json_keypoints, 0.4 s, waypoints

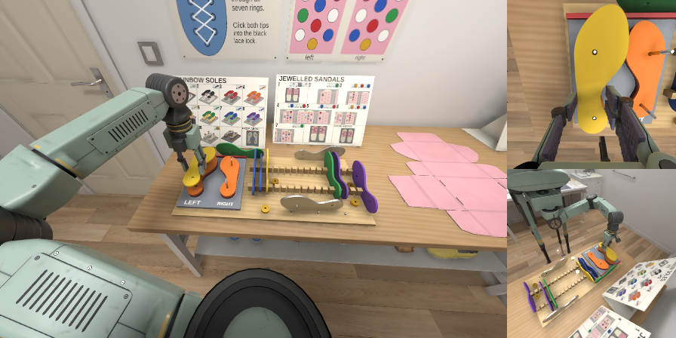R 634 225 100, 0 0 -100, -1 -100 0, 46. Base. Head 3 45. Camera 237 4 496, 71 4 -71, 5 -100 0
{"arm": {"points": [634.4, 224.4, 219.8, 634.6, 257.9, 99.9, 633.8, 191.8, 99.7]}, "base": [0.0, 0.0, 0.000], "head": [0.051, 0.785]}

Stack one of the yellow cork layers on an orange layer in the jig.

{"arm": {"points": [634.7, 224.5, 202.8, 634.1, 253.0, 82.9, 634.2, 196.1, 82.8]}, "base": [-0.1, 0.2, 0.000]}
